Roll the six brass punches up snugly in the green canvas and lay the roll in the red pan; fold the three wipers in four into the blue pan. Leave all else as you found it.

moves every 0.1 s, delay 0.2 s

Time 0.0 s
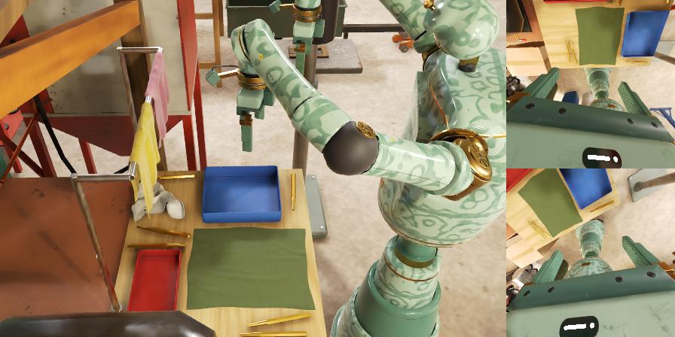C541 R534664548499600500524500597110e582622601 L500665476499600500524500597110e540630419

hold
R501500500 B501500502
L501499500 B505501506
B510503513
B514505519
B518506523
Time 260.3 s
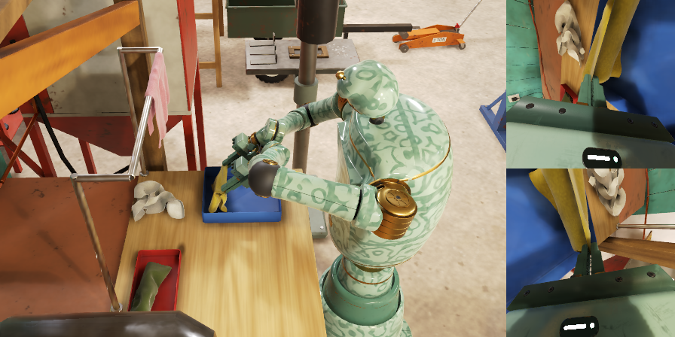C541 R478779578426567500433426500004e554768636 L478779549426567501567574500002e508708485

R512501501500501497500 L512501500500500497500
R512501501501501496500 L512501500500499497500
R512501501501500496500 L512501499499499497500
R512501500500500497500 L512501499499500497500
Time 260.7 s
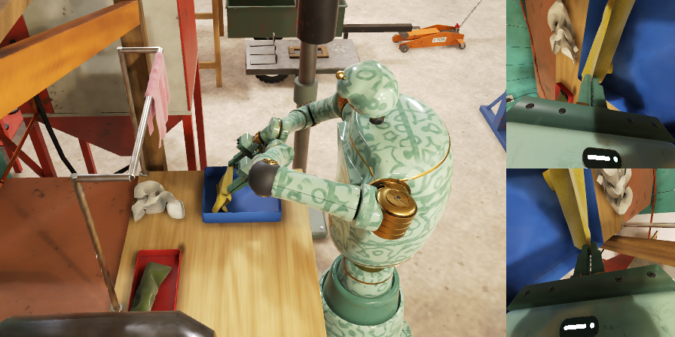C541 R482779579428570500430428500004e555768637 L482780549429570501570571500002e508708485

R512500500500500497500 L513501499500500497500
R512500501500500497500 L512500499500500497500
R508500501 L507500500500500498500
L503500500
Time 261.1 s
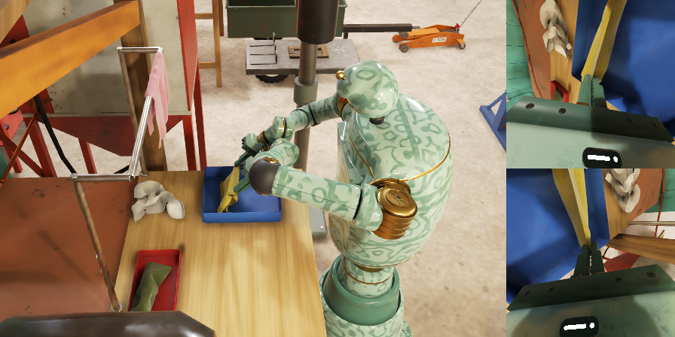C541 R487780578432573500427432500004e557767638 L487780549432573501573568500002e508707486

hold
hold
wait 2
R504504500501500496500 L505504499500500496500
R509509500501500492500 L509508500500500493500
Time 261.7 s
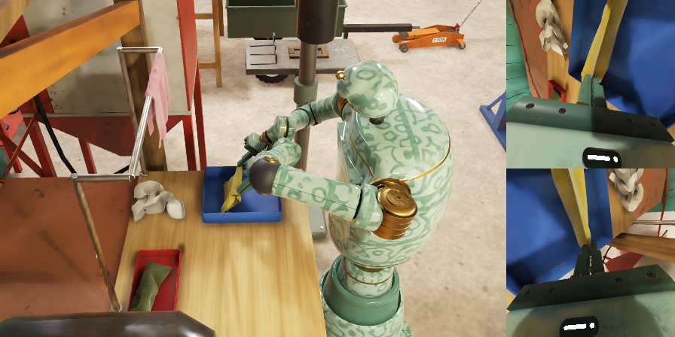C541 R489780579433574500426433500004e557767638 L489780549433574501574567500002e508707486

R510510501500501491500 L510510500500500492500
R510510501500501491500 L510510499500500491500
R510510500500500492500 L510510499500500491500
R510511500501500492500 L509510499500499492500
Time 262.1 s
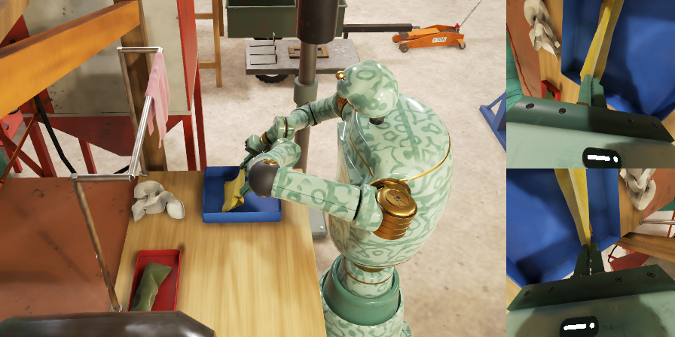C541 R493784579442582500418442500004e556767637 L493784549442582501582558499002e507709485

R509511501501500492500 L509511500500499493500
R508511501500500494500 L509511500500500494500
R508511501500500494500 L509511500500500494500
R508510500500500494500 L508510499500500494500
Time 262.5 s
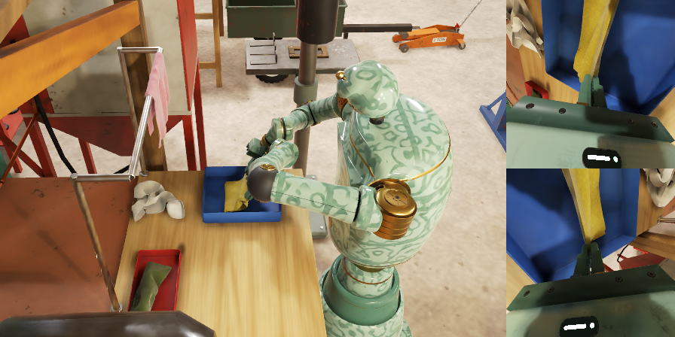C541 R496789579451587500413451500004e556767638 L496789549451587500587549500002e507713484

R508510500500500495500 L508510499500500495500
R508510500501500495500 L508510499500500495500
R507509501501500496500 L507509500500500496500
R507508501500500497500 L506508500500500497500
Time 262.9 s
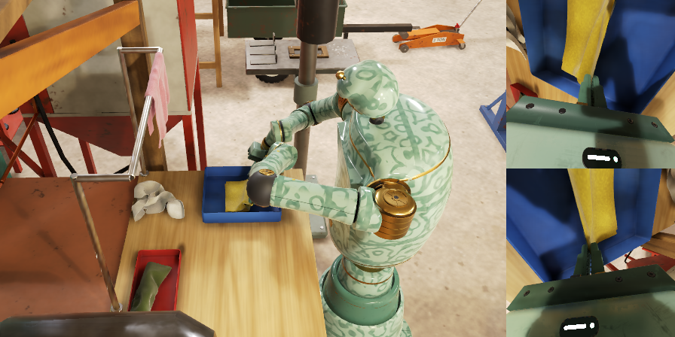C541 R499793578457590500410457500004e557767638 L500793549457590500590543500002e507716483

R507507501 L506507500
R506506501500500498500 L507506499500500499500
R506506500 L507506499500500498500
R506506500 L506505499
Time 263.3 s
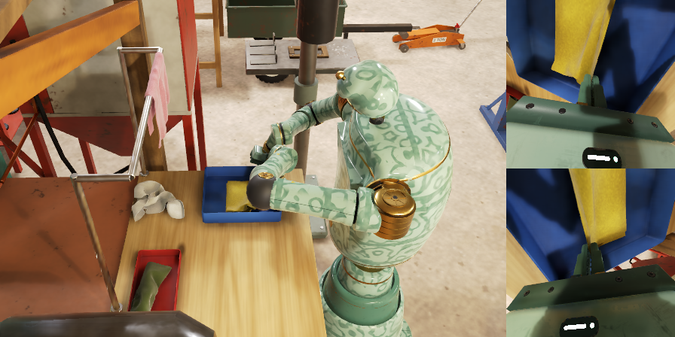C541 R502797578461592500408461500004e559768638 L503797549461592501592539500002e507718484

R504503501501500499500 L503503500
R502501501
hold
L501500499
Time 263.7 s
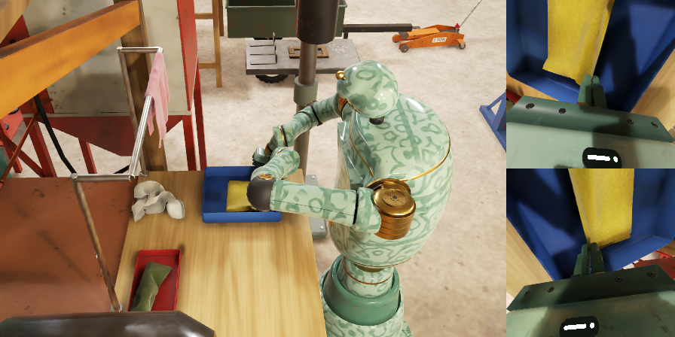C541 R504798578462592500408462500004e560768638 L504799549462593501593538500002e507719484

R500500500500500499510 L501500499500500500510
R501500500500500499505 L501500499499500500507
hold
R501500500
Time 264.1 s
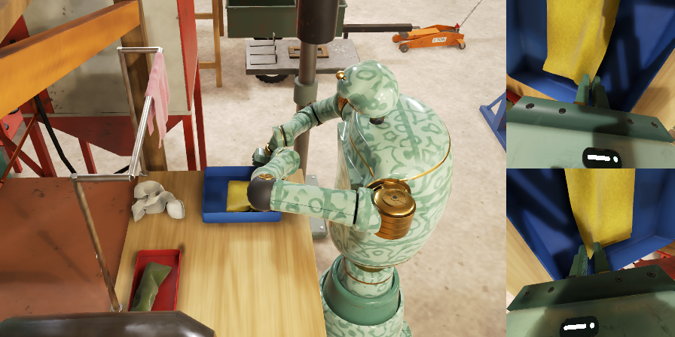C541 R504798578463593500407463500008e560768638 L504799548462593500593538500008e507719484

R500500500500500500510 L500499500500500500510
R501500500 L501499500
R502499500 L502499500
R504497500500500499500 L504497501501500498500
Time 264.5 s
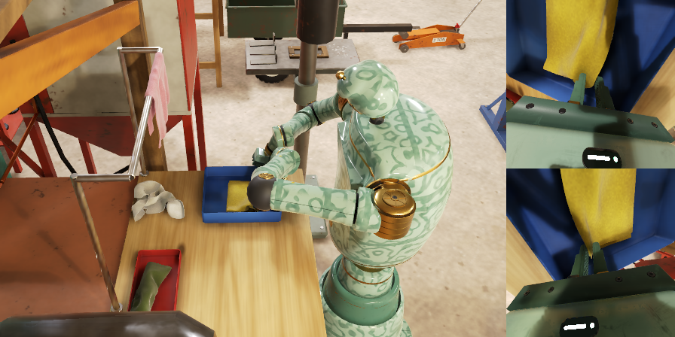C541 R504798579463593500407463500018e560768639 L504799548462593500593538499018e507719484

R506495500500500497500 L506495500501500497500
R507493500500500497500 L507493500500500497500
R508491500500500497500e496496501 L508491500500500496500
R508490500500500496500e493495500 L508490500500500496500
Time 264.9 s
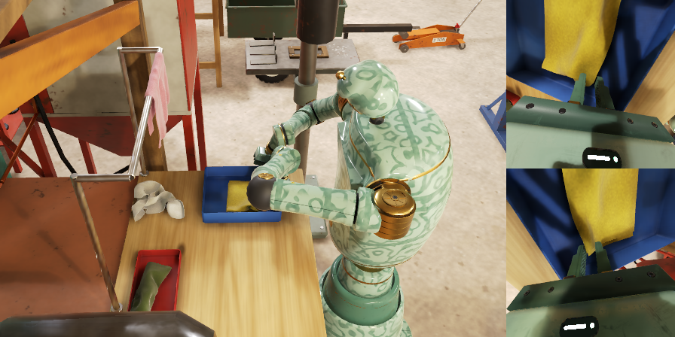C541 R506797579466594500406466500018e559766639 L507797549466594500594534500018e507718484

R506490499500500495500 L507490500500500496500
R505489499500500495500 L505488500500500495500
R504487500500500496505 L504487500500500496505
R501485501 L501485499500500498500
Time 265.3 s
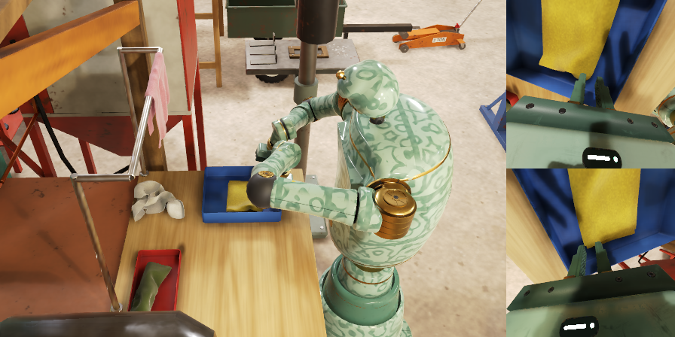C541 R509792578472596500404472500018e555763640 L510792549472596500596528500018e507715482

R498483500500500499503 L497483498500500499503
R493480500 L494480496
R489477501500500499504 L490477494500500500504
R487475501 L486476493
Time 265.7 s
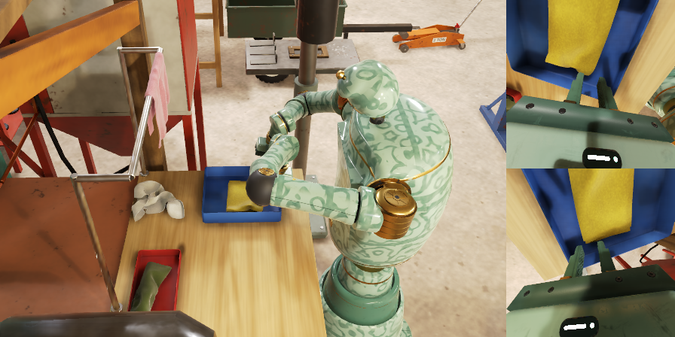C541 R508783579474597500403474500030e549757642 L508783547474597501597526500030e506710480

R486476500e483485498 L486476493
R490484500 L491484495
hold
hold
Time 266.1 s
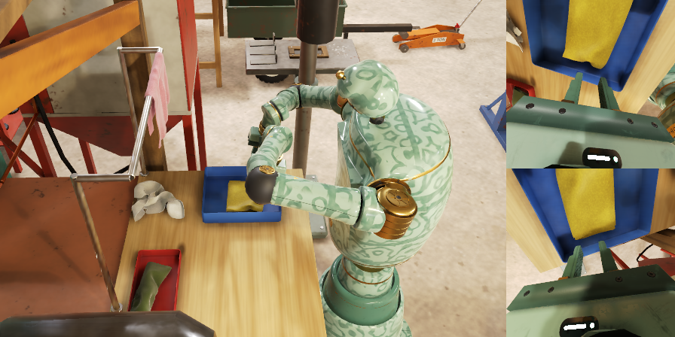C541 R503775579475597500403475500030e542750641 L503775545474597501597526500030e506705475

R501500500
hold
hold
hold
R501500499
